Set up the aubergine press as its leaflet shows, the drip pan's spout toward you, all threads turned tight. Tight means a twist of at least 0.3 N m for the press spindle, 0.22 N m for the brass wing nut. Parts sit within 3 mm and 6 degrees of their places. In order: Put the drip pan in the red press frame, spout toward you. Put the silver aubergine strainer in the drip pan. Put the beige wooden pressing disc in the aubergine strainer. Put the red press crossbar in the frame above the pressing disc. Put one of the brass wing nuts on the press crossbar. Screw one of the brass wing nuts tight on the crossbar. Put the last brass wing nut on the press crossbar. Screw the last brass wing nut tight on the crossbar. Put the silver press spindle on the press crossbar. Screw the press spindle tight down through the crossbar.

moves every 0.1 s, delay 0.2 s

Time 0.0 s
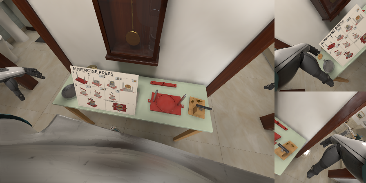C559 R637599300500600500527500596096t515488623i521606624m504606625e617582213 L382602317500600500473500404096t515512623i521394624m504394625e388588234 E516559

hold
L501500501
L503500503
L508500508501502499500
L514501514502503498500
L519501518502504497500
L525500522502505497500
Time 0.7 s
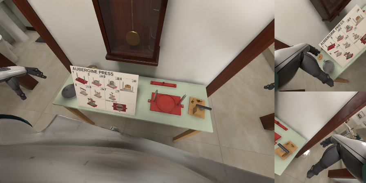C559 R637599300500600500527500596096t515488623i521606624m504606625e617582213 L383602318500600500473500404096t515512623i521394624m504394625e388588235 E516559

L531499526502505497500
L536497529503506497500
L541496529504508496500
L545495529504508496500
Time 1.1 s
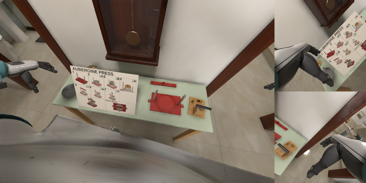C559 R637599300500600500527500596096t515488623i521606624m504606625e617582213 L395602328505600503466505406096t515512623i521394624m504394625e387589242 E516559

L549494529503509496500
L552493527503509496500
L554492524504509497500
L555492520504510498500e500493532
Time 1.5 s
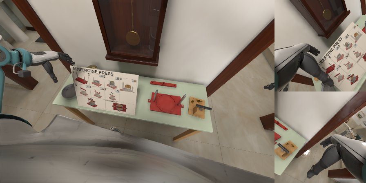C559 R637599300500600500527500596096t515488623i521606624m504606625e617582213 L414600340510599507455510411096t515512623i521394624m504394625e386588255 E516559

L554493515503510499500e498488531
L551495511502509499500e498486530
L547497507502508500500e498485529
L542499504501508500500e498483526
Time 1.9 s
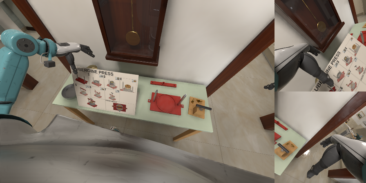C559 R637599300500600500527500596096t515488623i521606624m504606625e617582213 L437597349513599509443515419096t515512623i521394624m504394625e386585269 E516559

L537501501501507501500e497481524
L531504498500506502500e496479521
L525507496500504502500e496478518
L519509496499503502500e495477515
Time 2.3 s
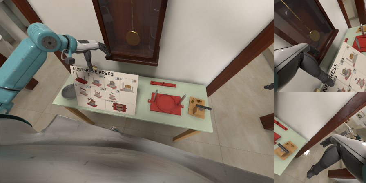C559 R637599300500600500527500596096t515488623i521606624m504606625e617582213 L453597351513599509435515425096t515512623i521394624m504394625e385578281 E516559

L513511494499502503500e495478512
L506512494499501503500e494478509
L502513494498501503500e494479507
L498513494497500503500e494481505
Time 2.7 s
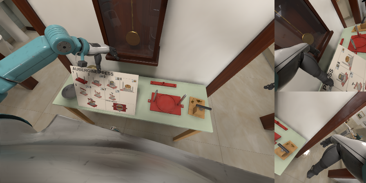C559 R637599300500600500527500596096t515488623i521606624m504606625e617582213 L463601349508599507430511429096t515512623i521394624m504394625e384568288 E516559

L495512495498499503500e494482503
L493512495498498502500e494484501
L492511495498498502500e495486500
L492509496498498502500e496488500
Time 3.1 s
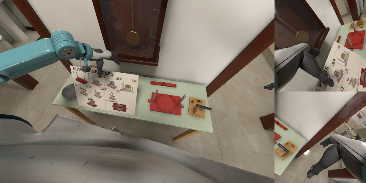C559 R637599300500600500527500596096t515488623i521606624m504606625e617582213 L463606347504600504430506429096t515512623i521394624m504394625e381560290 E516559

L492507497498498501500e496490499
L493506497498498501500e497492499
L495505497e498494499
L497503498e499497499
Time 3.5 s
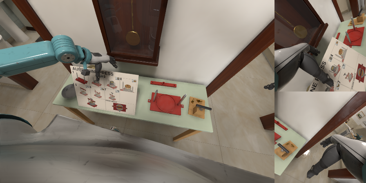C559 R637599300500600500527500596096t515488623i521606624m504606625e617582213 L459610345501600501432502426096t515512623i521394624m504394625e379555290 E516559

L498502499500499500500e499499499
L499501500e500499500
hold
hold
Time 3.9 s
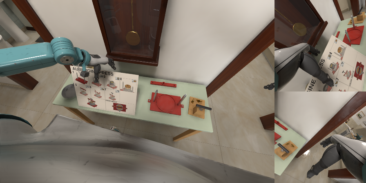C559 R637599300500600500527500596096t515488623i521606624m504606625e617582213 L457612344500600500434500425096t515512623i521394624m504394625e379553290 E516559

hold
R488495504500498500500
R474489509500496500500
R462485514500494500500
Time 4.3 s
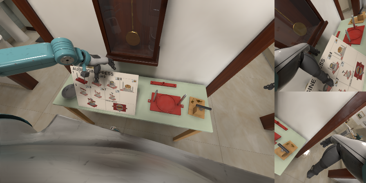C559 R636599300500600500527500596096t515488623i521606624m504606625e617582213 L457612344500600500434500425096t515512623i521394624m504394625e379553290 E516559

R456482517500493500500
R453481517500492500500
R453481517500492501500
R453481517500492501500
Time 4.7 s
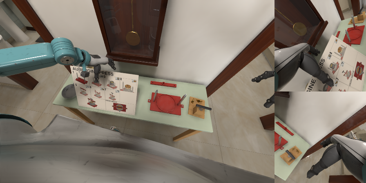C559 R622594305500600500520500598096t515488623i521606624m504606625e618582219 L457612344500600500434500425096t515512623i521394624m504394625e379553290 E516559

R453481517500492501500
R453481517500492500500e490500540
R452481517500492500500e491494540
R452480517501492500500e498482536
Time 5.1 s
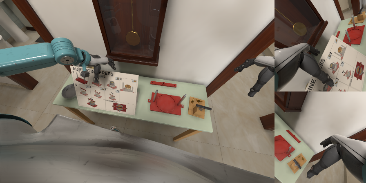C559 R600584313500600500507500600096t515488623i521606624m504606625e617580233 L457612344500600500434500425096t515512623i521394624m504394625e379553290 E516559

R453480517500492501500e499477534
R453481517500493501500e496477535
R453481517500493501500e493476535
R455482516500492501500e489478534
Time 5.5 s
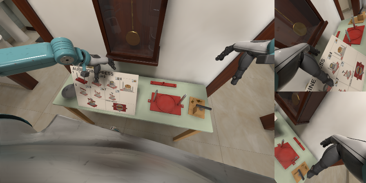C559 R579576320501600500495500600096t515488623i521606624m504606625e614574249 L457612344500600500434500425096t515512623i521394624m504394625e379553290 E516559

R460484515500493501500e484484531
R468487511501495501500e487486523
R478491508501496500500e493486515
R489495504e498491507
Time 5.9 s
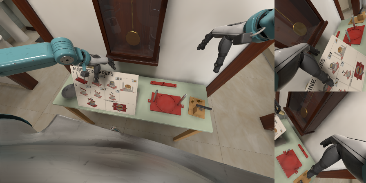C559 R561569327500600499485501599096t515488623i521606624m504606625e609565264 L457612344500600500434500425096t515512623i521394624m504394625e379553290 E516559

Re500497502
hold
hold
R500500500
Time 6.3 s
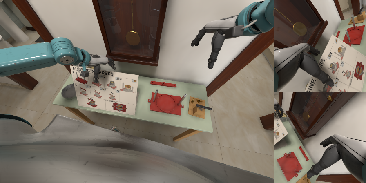C559 R557567329501600500483500598096t515488623i521606624m504606625e608561268 L457612344500600500434500425096t515512623i521394624m504394625e379553290 E516559

B500505503
B501513507
B501523512
B501532517
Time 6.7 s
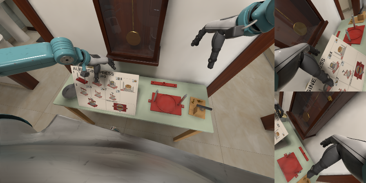C559 R557567329500600500483500598096t515488623i521606624m504606625e608561268 L457611344500600500434500425096t515512623i521394624m504394625e378553290 E516559

B502541522
B502548525
B502554528
B502559531
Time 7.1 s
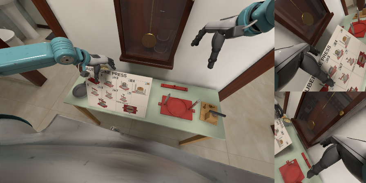C559 R557567329500600500483500598096t515488623i521606624m504606625e607561269 L457612344500600500434500425096t515512623i521394624m504394625e378553290 E516559

B502563534
B501566536
B501567536
B502567536
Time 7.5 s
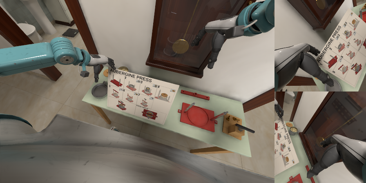C559 R557567329500600500483500598096t515488623i521606624m504606625e607561268 L457612344500600500434500425096t515512623i521394624m504394625e378553290 E516559

B502566536
B501564534
B501560532
B502555530
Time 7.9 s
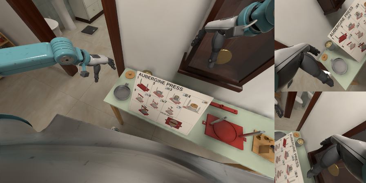C560 R557567329500600500483500598096t515488623i521606624m504606625e608561268 L457612344500600500434500425096t515512623i521394624m504394625e379553289 E516559

B502549526
B502542522
B501534518
B501525514
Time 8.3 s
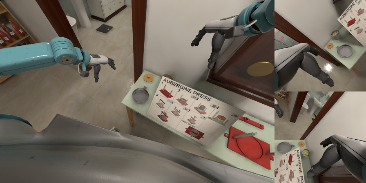C560 R557567328501600500483500598096t515488623i521606624m504606625e611561266 L457612344500600500434500425096t515512623i521394624m504394625e382553289 E516559

B501515509
B501506504
R503501500500500501500
hold
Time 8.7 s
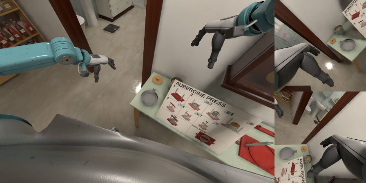C560 R557567329501600500483500598096t515488623i521606624m504606625e609561268 L458612344501600500434500425096t515512623i521394624m504394625e380553290 E516559

hold
hold
hold
hold
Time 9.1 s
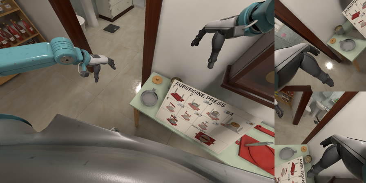C559 R557567329500600500483500598096t515488623i521606624m504606625e608561268 L457612344500600500434500425096t515512623i521394624m504394625e379553290 E516559

hold
R500501500 L500501500
R500506500e499507501 L500506500e500508500
R500513500e499515502 L500513500e500517499
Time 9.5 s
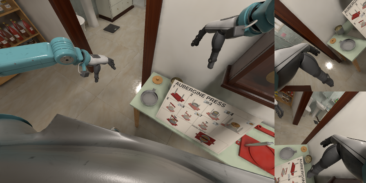C559 R557567329500600500483500598096t515488623i521606624m504606625e608561268 L457612344500600500434500425096t515512623i521394624m504394625e378553290 E516559

R500519501e499521503 L500519500e500523500
R500523501e500524502 L500524500e500525500
R500527501e500527501 L500527500e501526500
R500525500e501525502 L500524500e500524501
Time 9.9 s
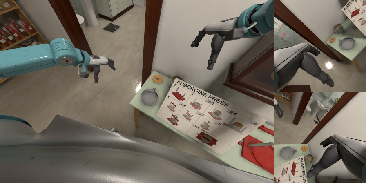C559 R557568328500600500483500598096t515488623i521606624m504606625e607561268 L457612343500600500434500425096t515512623i521394624m504394625e378553288 E516559

R500522500e501523504 L500521500500500500500e500522501
R500522500e501524504 L500522500e500523501
R500522500e500524504 L500522501e500523501
R500521500499500500500e500523504 L500522500e500522502
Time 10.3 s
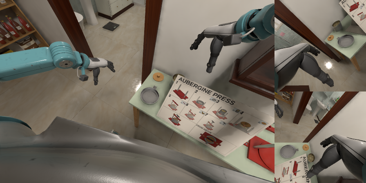C559 R556569326500600500483500598096t515488623i521606624m504606625e607563266 L456614340500600500434500425096t515512623i521394624m504394625e378554286 E516559

R500520500e501522504 L500521500e499520502
R500520500e501522504 L500520500e499520502
R500520500e501522504 L500520500e499520501
R500519500e501521505 L500519500e499519501
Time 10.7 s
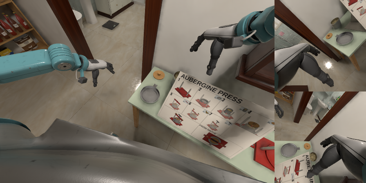C559 R555569323500600499483501598096t515488623i521606624m504606625e607564266 L456614338500600500434500425096t515512623i521394624m504394625e377555284 E516559

R500519500e501522505 L500519500e499519502
R500519500e501522505 L500519500e499519502
R500515500e501519507 L500516500e498517501
R500509499501500500500e501514507 L500509500e498513501
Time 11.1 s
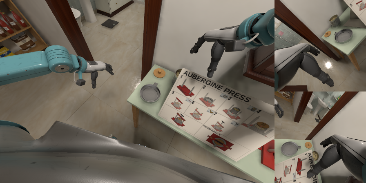C559 R555569321500600499483501598096t515488623i521606624m504606625e606565265 L455613336500600500434500425096t515512623i521394624m504394625e376556283 E516559

R499503499 Le498506500
hold
hold
L500501500
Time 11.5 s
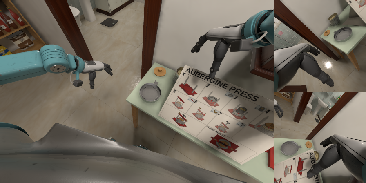C560 R554566318500600501483499598096t515488623i521606624m504606625e606565265 L454611333500600500434500425096t515512623i521394624m504394625e374554280 E516559

hold
E497499
E481496
E454490
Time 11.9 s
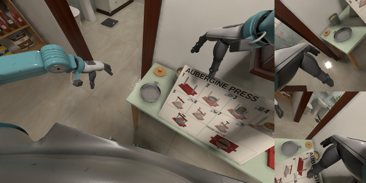C559 R554566318500600500483500598096t515488623i521606624m504606625e606565265 L454611333500600500434500425096t515512623i521394624m504394625e374554281 E516559

E422484
E392477
E368472
E352468
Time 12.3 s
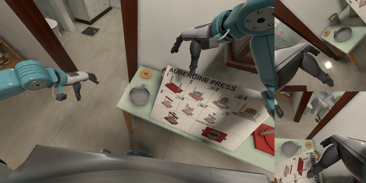C557 R534567328500600500462500592096t515488623i521606624m504606625e596565287 L433612321500600500452500412096t515512623i521394624m504394625e367555252 E503556

E346467
E351468
E366472
E389477
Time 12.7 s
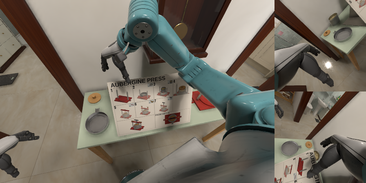C549 R470570328500600500414500551096t515488623i521606624m504606625e544568333 L394615263500600500513500401096t515512623i521394624m504394625e381558168 E466549

E420483
E454490
hold
hold
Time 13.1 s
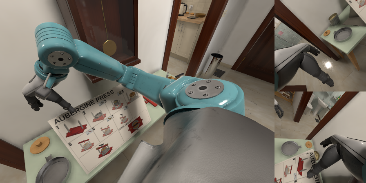C543 R429572304500600500400500507096t515488623i521606624m504606625e493570341 L390617211500600500557500418096t515512623i521394624m504394625e422560121 E440543

hold
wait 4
Rt500496499i500505498m500502499
Rt498488494i500513493m500509495
Rt501482489i500518488m500513491
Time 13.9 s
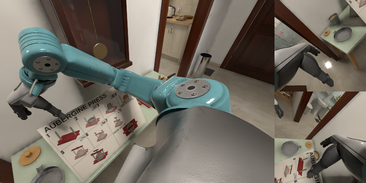C543 R426572300500600500400500503096t515488623i521606624m504606625e489570341 L391617206500600500560500420096t515512623i521394624m504394625e427560117 E437542

Rt502481487i500517488m500520486
Rt500487489i500513488
Rt502493493m500510492
Rt499498497i500503496
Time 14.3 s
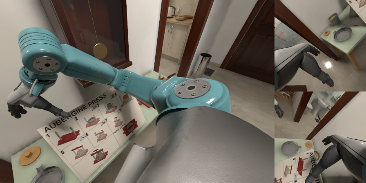C543 R426572300500600500400500503096t515470613i521623614m504621616e489570341 L391617206500600500560500420096t515512623i521394624m504394625e427560117 E437542

Rt497500499
R499503499500501500500t499501500i500499500m500499500
R495514494500507500500t500502502i500497502m500498501e500498501
R491528488500514500500i500499502m500498502e499496501
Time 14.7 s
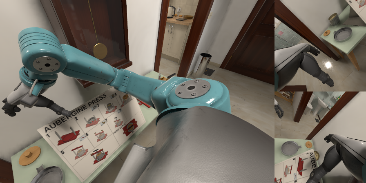C543 R426572300500600500400500503096t515464607i521629607m504630608e489570341 L391617206500600500560500420096t515512623i521394624m504394625e427560117 E437542

R487540483500519500500m500499500e493504493
R484547480500522500500t501505503i500497502m500498501e486516481
R483549478500524500500t501500500i500499500m500500501
R483549478500524500500
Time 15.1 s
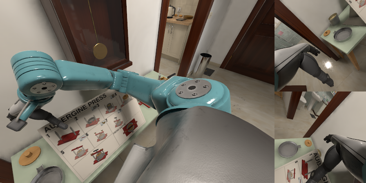C543 R422583296500600500402500520096t515466608i521628609m504628609e487570340 L391617206500600500560500420096t515512623i521394624m504394625e427560117 E437542

R484550478500524501500i500502499m500501500
R484550478501524501500
R483550478501525500500
R483550478500525500500e487518458
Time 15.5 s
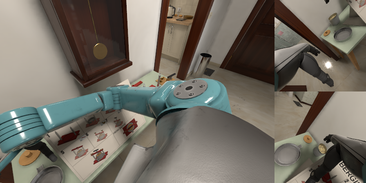C543 R415604287500600500415500553096t515466609i521627609m504628610e480581327 L391617206500600500560500420096t515512623i521394624m504394625e427560117 E437542

R484550478500524501500e488515456
R484549478500523501500e488511454
R485548479500522500500e485502457
R487544483500519500500e484493463
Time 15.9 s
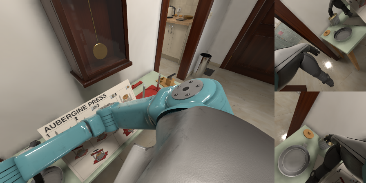C543 R408625278500600500440500580096t516466608i521628609m504629610e474589309 L391617206500600500560500420096t515512623i521394624m504394625e427560117 E437542

R491535490500512501500e488492476
R496525496500505501500e494495489
R500513499
hold
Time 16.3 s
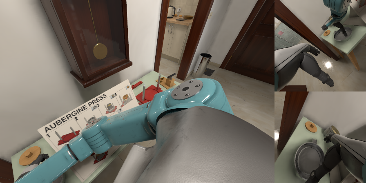C543 R403642271501600501462500593096t516466608i521628609m504629610e468588293 L391617206500600500560500420096t515512623i521394624m504394625e427560117 E437542

R500500500499500500500
hold
hold
hold
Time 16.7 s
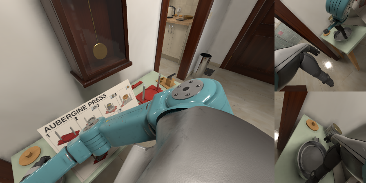C543 R403647270500600500464500593096t516466608i521628609m504629610e468588292 L391617206500600500560500420096t515512623i521394624m504394625e427560117 E437542

R500503498
R501506496500501500500e498498496
R501508497e497497496
R500508499e498497498
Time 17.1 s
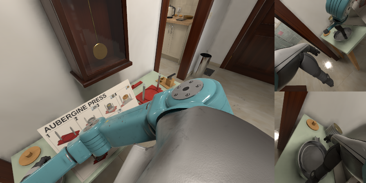C543 R403648270500600500464500593096t516466608i521628609m504629610e468588292 L391617206500600500560500420096t515512623i521394624m504394625e427560117 E437542

hold
R500502500
hold
hold
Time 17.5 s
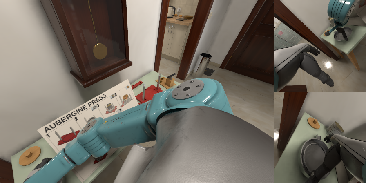C543 R403650269500600500465500594096t516466608i521628609m504629610e467587291 L391617206500600500560500420096t515512623i521394624m504394625e427560117 E437542

Rt500503503i500496503m500497503
Rt500505505i500494505m500495505
Rm500494504
Rt500503502i500495504m500494504
Rt500502501i500494504m500494504
Rt500502501i500494504m500495504
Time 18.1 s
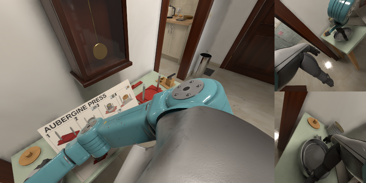C543 R403650269500600500465500594096t515470613i521623613m504624614e467587291 L391617206500600500560500420096t515512623i521394624m504394625e427560117 E437542

Rt500502501i500495503m500495503
R500500500t500503502i500501500m500495504
Rt500502501m500495503
Rt500503502i500496502m500499500
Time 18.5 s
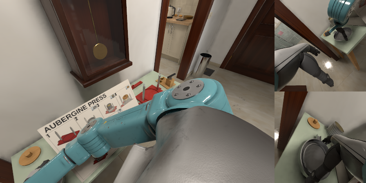C543 R403650269500600500465500594096t516473614i521618617m504618618e467587291 L391617206500600500560500420096t515512623i521394624m504394625e427560117 E437542

Rt500507503i500492503m500497499
Rt500511505i500489504m500495500
Ri500491503m500494501
Rt499513505i500489504m500492502
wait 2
Rt500506502i500495502m500496501
Rt500499500i500499500m500499500
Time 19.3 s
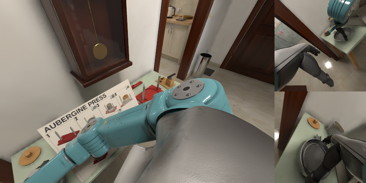C543 R403650269500600500465500594096t516476616i521617617m504617619e467587291 L391617206500600500560500420096t515512623i521394624m504394625e427560117 E437542

Rt499498499i500500499m500501499
Rt498497498i500501499m500501499
Rt501497498i500502499m500502498
Rt500497498i500503498m500503498
Rt500497498i500503498m500503498
Rm500503497
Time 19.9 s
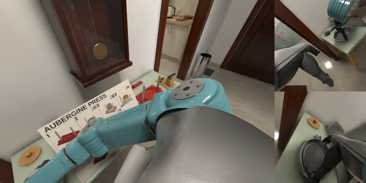C543 R403650269500600500465500594096t515473615i521619616m504619618e467587291 L391617206500600500560500420096t515512623i521394624m504394625e427560117 E437542

Rm500503498
R500499500i500501499
R500498500
Rt500501500
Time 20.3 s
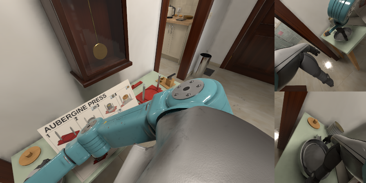C543 R403650269500600500465500594096t516470613i521622614m504623614e467587291 L391617206500600500560500420096t515512623i521394624m504394625e427560117 E437542

hold
hold
hold
Rt500503502i500497503m500495504
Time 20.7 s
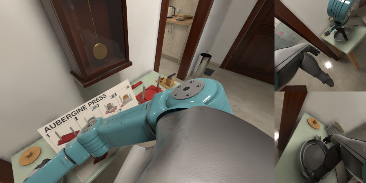C543 R403650269500600500465500594096t516470612i522622613m504623614e467587291 L391617206500600500560500420096t515512623i521394624m504394625e427560117 E437542

hold
Rt500503502i500496503m500494504
Rt500502502i500494504m500494504
Rt499502502m500494504
Rt500499499i500499500m500499500
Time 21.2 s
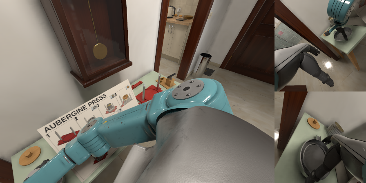C543 R403650269500600500465500594096t516473614i521619616m504618618e467587291 L391617206500600500560500420096t515512623i521394624m504394625e427560117 E437542

Rt500503501i500498500m500498499
Rt500509504i499495502m500497500
Rt500513505i499492503m500495501
Rm500494501
